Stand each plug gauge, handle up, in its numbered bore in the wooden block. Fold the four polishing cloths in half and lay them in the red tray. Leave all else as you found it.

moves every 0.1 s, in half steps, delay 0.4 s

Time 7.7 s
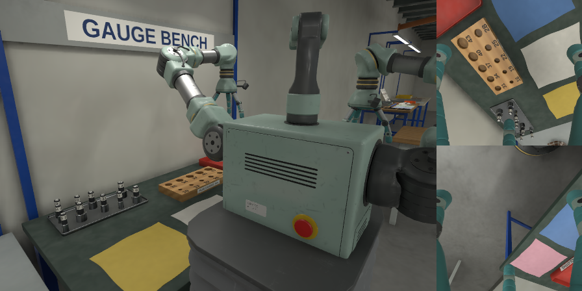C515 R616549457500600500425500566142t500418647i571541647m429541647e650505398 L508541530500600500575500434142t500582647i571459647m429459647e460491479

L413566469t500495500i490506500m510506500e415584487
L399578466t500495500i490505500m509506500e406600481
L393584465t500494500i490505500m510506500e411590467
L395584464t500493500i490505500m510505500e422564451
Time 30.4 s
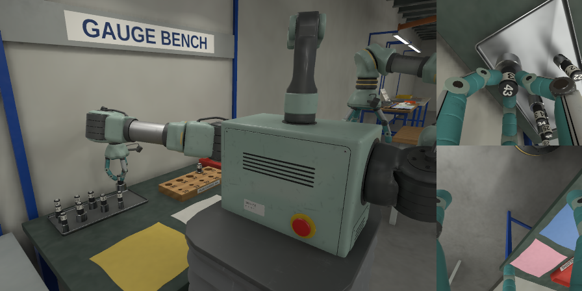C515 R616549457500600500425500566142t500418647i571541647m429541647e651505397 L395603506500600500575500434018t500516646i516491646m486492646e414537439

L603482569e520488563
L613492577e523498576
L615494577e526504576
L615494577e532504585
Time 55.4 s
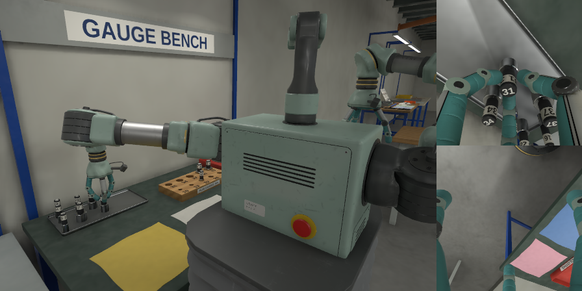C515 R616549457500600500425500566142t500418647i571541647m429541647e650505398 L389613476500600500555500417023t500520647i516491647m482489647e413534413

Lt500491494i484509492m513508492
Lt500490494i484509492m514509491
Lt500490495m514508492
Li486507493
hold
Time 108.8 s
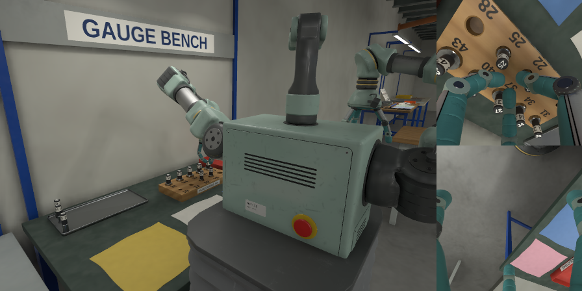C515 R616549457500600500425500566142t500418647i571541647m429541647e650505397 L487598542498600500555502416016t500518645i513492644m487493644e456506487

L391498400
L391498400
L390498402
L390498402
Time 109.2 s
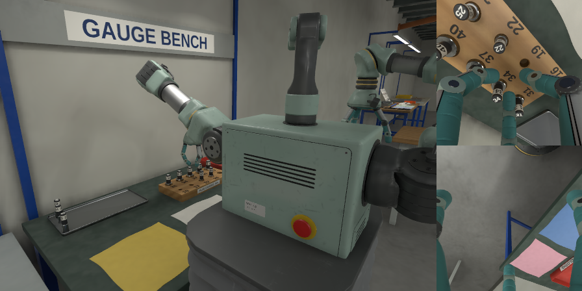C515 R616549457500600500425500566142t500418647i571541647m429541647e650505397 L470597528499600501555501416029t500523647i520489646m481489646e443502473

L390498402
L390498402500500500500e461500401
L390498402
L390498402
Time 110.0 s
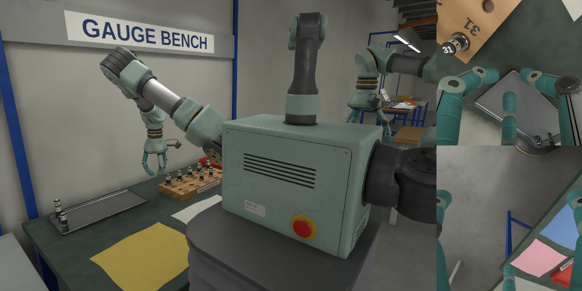C515 R616549457500600500425500566142t500418647i571541647m429541647e650505398 L434597497499600501555501416030t500523647i520489646m480489646e429496440

L390498402e484528417
L392500401e505492461
L390498402e520468494
L390496402e520462513
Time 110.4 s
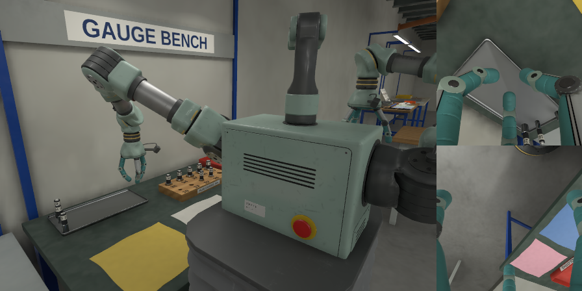C515 R616549457500600500425500566142t500418647i571541647m429541647e650505398 L416597482499600501555501416030t500523647i520489646m480489646e425497424

L389494403e509484506
L390496405e496508493
L392500406e485528484
L401508412e477542477
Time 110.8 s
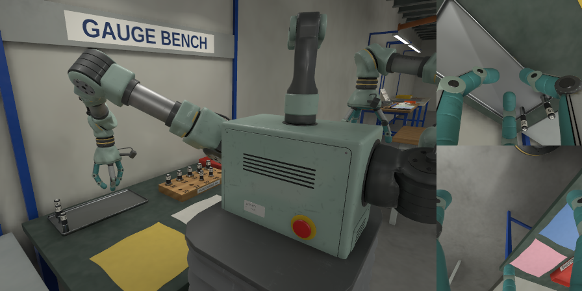C515 R616549457500600500425500566142t500418647i571541647m429541647e650505398 L399597467501600500555500416030t500523647i520489646m480489646e424499414

L422522429500500500500e475550480
L445538450e474552486
L470542472e479544497
L487534487
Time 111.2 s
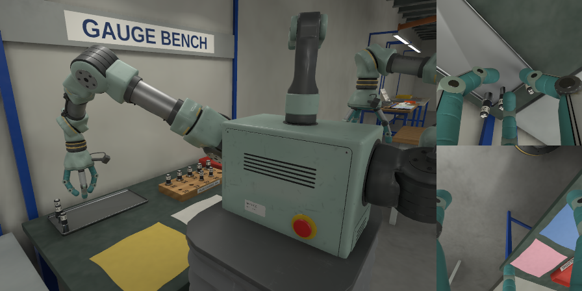C515 R616549457500600500425500566142t500418647i571541647m429541647e650505398 L381597452500600500555500416030t500523647i520489646m480489646e425498413

L497520495
hold
hold
hold
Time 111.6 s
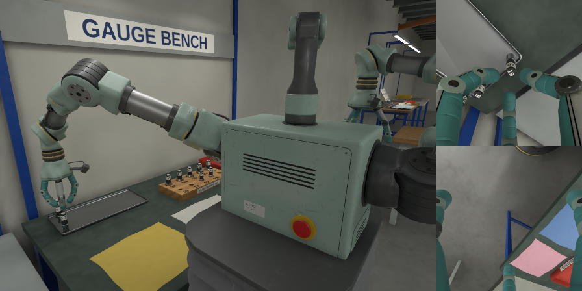C515 R616549457500600500425500566142t500418647i571541647m429541647e650505398 L371602442501600500555500417030t500523647i520489646m480489646e421506410

hold
hold
hold
L499498498
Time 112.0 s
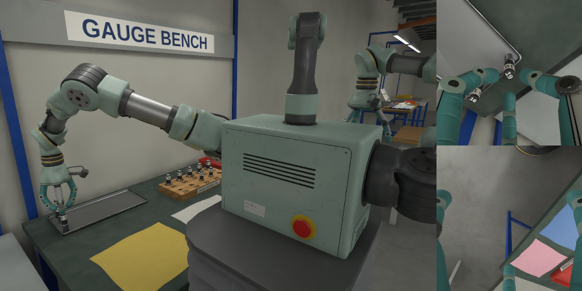C515 R616549457500600500425500566142t500418647i571541647m429541647e650505398 L370605442500600500555500416030t500523647i520489646m480489646e420508410

L499500498
hold
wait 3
L503502498
L503508498
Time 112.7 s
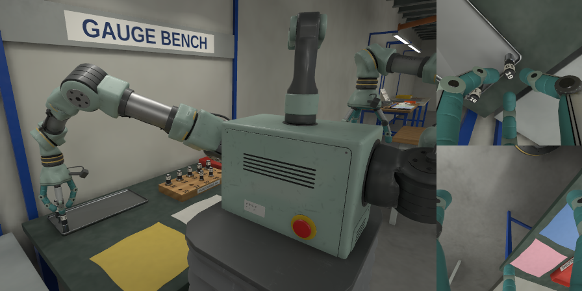C515 R616549457500600500425500566142t500418647i571541647m429541647e650505398 L370605442500600500555500416030t500523647i520489646m480489646e420508410

L505518497
L505526497
L502532496
L501534497
L501528497
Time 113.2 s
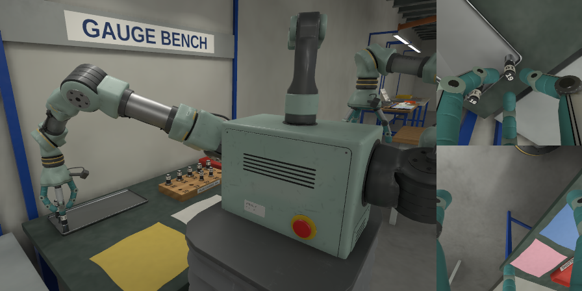C515 R616549457500600500425500566142t500418647i571541647m429541647e650505398 L370606442500600500555500417030t500523647i520489646m480489646e420508410

L501522497
hold
hold
hold
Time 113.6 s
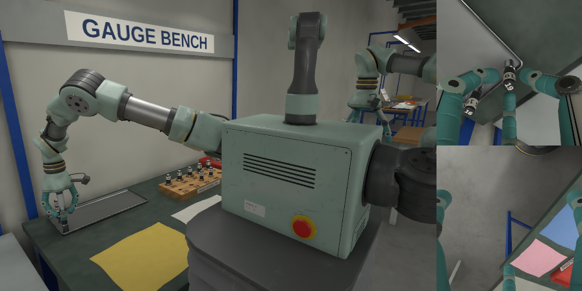C515 R616549457500600500425500566142t500418647i571541647m429541647e650505398 L371611442500600500555500417030t500523647i520489646m480489646e419511411

hold
Lt500495500i496502500m504502500
hold
Lt500495500i496502500m504502500
Lt500495500i496502500m504502500
Lt500495500i496502500m504502500
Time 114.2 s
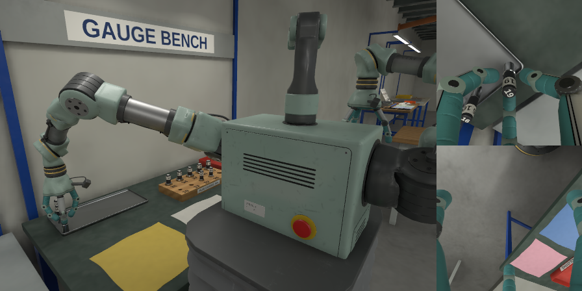C515 R616549457500600500425500566142t500418647i571541647m429541647e650505398 L371614442500600500555500416030t500523647i520489646m480489646e418513411

Lt500495500i496502500m504502500
Lt500495500i496503500m504503500
Lt500500499i498501500m500501500
Lt500491495i490506494m511507493
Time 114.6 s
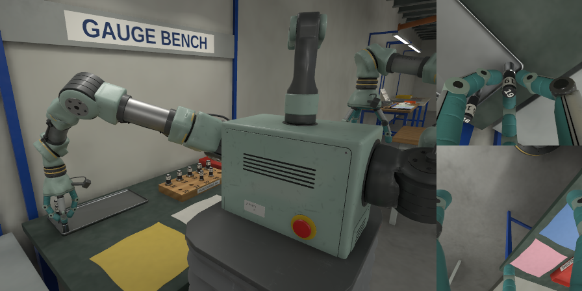C515 R616549457500600500425500566142t500418647i571541647m429541647e650505398 L371614442500600500555500416019t500517647i515491646m484491647e418513411

Lt500482490i480512486m522513485
Lt500476486i473516479m529516478
Lt500482490i480512486m522512485
Lt500485492i481511488m520512487
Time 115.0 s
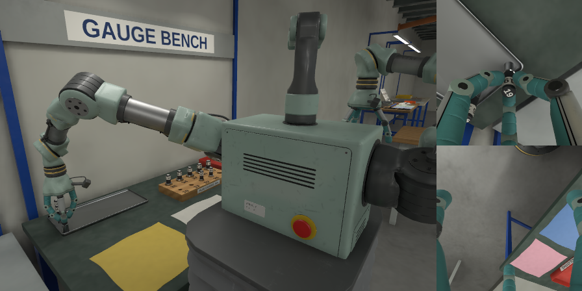C515 R616549457500600500425500566142t500418647i571541647m429541647e650505398 L371614442500600500555500416014t500514648i513492647m486492648e418513411

hold
hold
hold
L501488497
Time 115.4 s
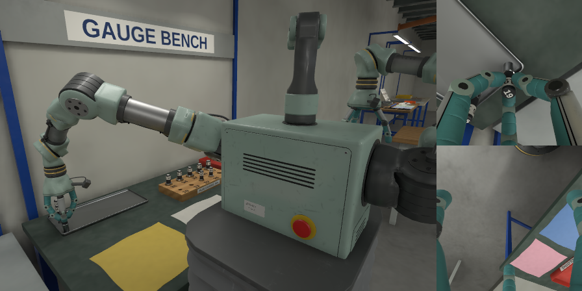C515 R616549457500600500425500566142t500418647i571541647m429541647e650505398 L371614442500600500555500416010t500512646i511493646m488492646e418513411

L501478497
L501456497
L502436499
L511416505
L523410516t500482490i478512485m522514484e530432513
L551426538t500480488i476513482m525516481e536426529
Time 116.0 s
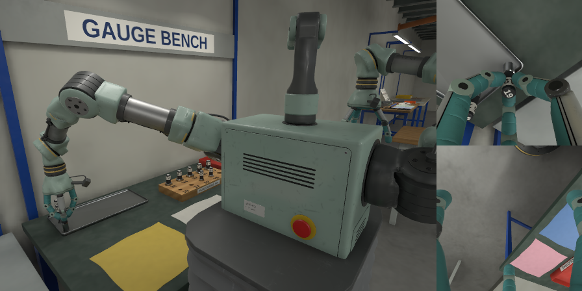C515 R616549457500600500425500566142t500418647i571541647m429541647e650505398 L371612442500600500555500416011t500512646i511493646m488492646e418512411

L577454559t500478487i474515480m527517479e537428545
L598478577e536438555
L607492583e535444563
L611496585e534452566
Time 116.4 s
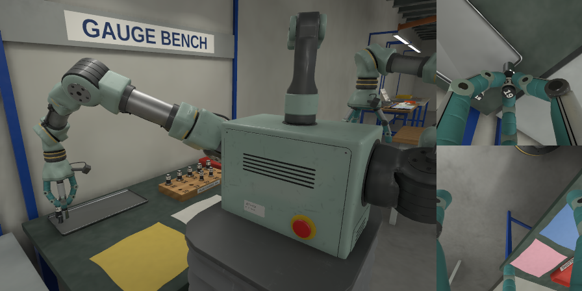C515 R616549457500600500425500566142t500418647i571541647m429541647e650505398 L372602443500600500555500417011t500512646i511493646m488492646e421505410

L613498584e529462558
L613498584e529468558
L611496585e525476556
L611496585e525480560
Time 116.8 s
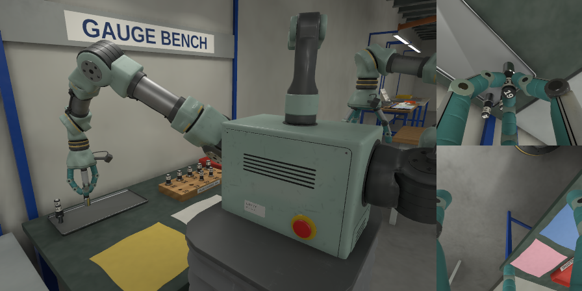C515 R616549457500600500425500566142t500418647i571541647m429541647e650505398 L385596454500600500555500417010t500512646i511493646m488492646e427493418

L611496585e523486561
L611498585e522492562
L611498585e518498560
L611498585e520500566
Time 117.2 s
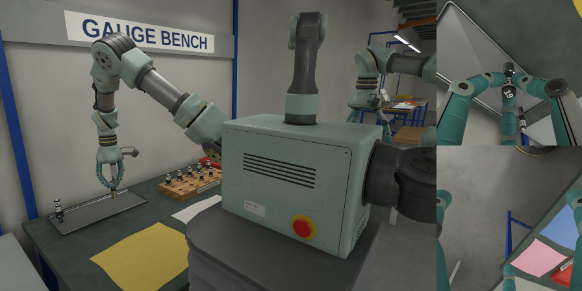C515 R616549457500600500425500566142t500418647i571541647m429541647e650505398 L405596470500600500555500417010t500512646i511493646m488492646e432487428

L611496585e517506566
L611496585e525506574
L611496585e523512576
L611496585e526516579
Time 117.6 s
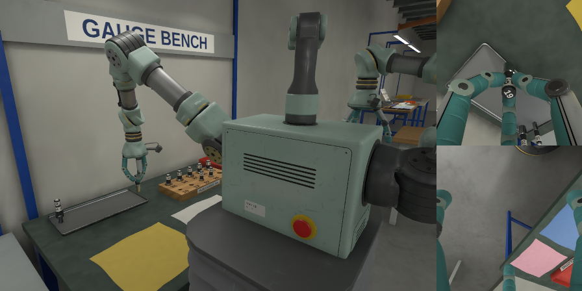C515 R616549457500600500425500566142t500418647i571541647m429541647e650505398 L423596484500600500555500416010t500512646i511493646m488492646e436485438

L611496585e529516581
L611496585
L607498583
L597502575
